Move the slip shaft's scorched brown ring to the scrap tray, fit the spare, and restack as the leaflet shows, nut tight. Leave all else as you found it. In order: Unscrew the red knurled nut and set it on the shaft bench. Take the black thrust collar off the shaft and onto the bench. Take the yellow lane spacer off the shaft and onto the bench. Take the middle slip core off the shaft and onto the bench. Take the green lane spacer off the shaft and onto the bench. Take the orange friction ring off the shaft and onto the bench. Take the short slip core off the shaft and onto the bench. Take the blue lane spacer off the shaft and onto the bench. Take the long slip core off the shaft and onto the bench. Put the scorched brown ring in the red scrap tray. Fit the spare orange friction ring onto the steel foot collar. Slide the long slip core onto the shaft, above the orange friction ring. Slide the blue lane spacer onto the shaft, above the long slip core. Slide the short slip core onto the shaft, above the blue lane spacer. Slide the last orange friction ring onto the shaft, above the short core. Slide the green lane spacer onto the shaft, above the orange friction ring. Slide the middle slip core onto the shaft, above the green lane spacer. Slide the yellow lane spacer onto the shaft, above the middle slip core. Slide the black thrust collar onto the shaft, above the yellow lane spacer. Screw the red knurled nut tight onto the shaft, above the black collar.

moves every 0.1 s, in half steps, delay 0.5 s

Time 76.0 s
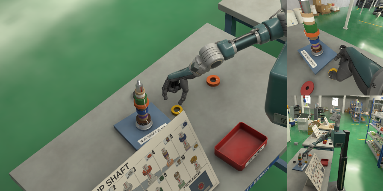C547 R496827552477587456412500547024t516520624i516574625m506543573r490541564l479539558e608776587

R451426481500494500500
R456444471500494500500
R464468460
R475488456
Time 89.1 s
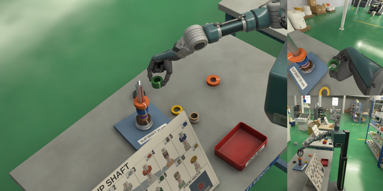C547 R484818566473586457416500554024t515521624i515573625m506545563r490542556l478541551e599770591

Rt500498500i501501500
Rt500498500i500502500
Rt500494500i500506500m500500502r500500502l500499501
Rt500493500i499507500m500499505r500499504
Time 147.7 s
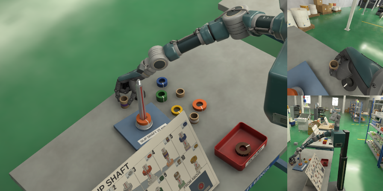C547 R450839563477586455411500545016t515525624i515568625m507543572r490540564l479539557e559767579

Rm500500497r500501498l500501498
hold
hold
Rm500501498r499501499l500501499
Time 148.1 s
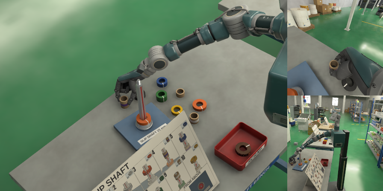C547 R450839563477586455411500545015t515525624i515568625m507543568r490540560l479540555e559766579

hold
hold
Rm500501499r500501499
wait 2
R502486496
R502470496e503482512
R506444496e509472523
R510422493e518462531
R521406483e528458536
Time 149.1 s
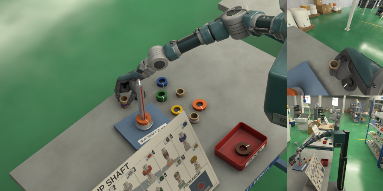C547 R450839563477586455411500545016t515525624i515568625m507545562r490542556l478541551e559766579

R532402476500496500500e534458536
R540402472e538458534
R542406471500496500500t500517495i503483495r500501499e536458530
R544406469500496498500
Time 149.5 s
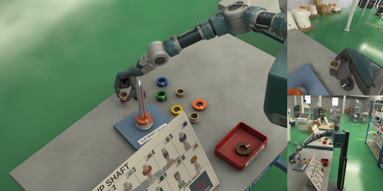C547 R450831563477586455411500545016t515525624i515568625m507545562r490542556l478541551e560763582

R542406469500494498500
R542406469
R544406469500494500500
R544404469
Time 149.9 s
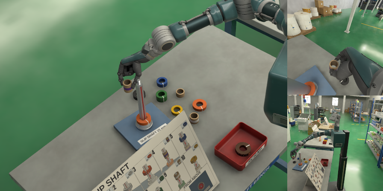C547 R457810559477587455410499544016t515525624i515568625m507545562r490542556l478541551e568754590

R542408469498494498500e523454513
R534424474
R525442480500496498500
R515468487
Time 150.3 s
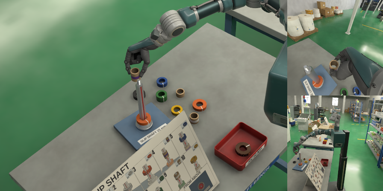C547 R466791553479587455409499542016t514526624i515568625m507545562r490543556l478541551e575746595

hold
hold
hold
hold
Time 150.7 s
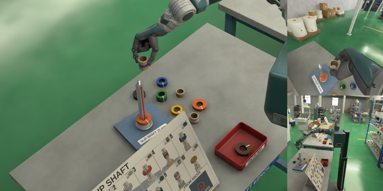C547 R474773548480587454408500539016t514526624i515568625m507545562r490543556l478541551e580737598

hold
R488500469
R478500442
R470506432
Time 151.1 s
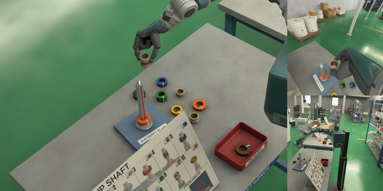C547 R476771547481587454408500538016t514526624i515568625m507545562r490543556l478541551e581736598

R474514438
R484530461
R495544484500500502500e490518493
R502544496
R502540496
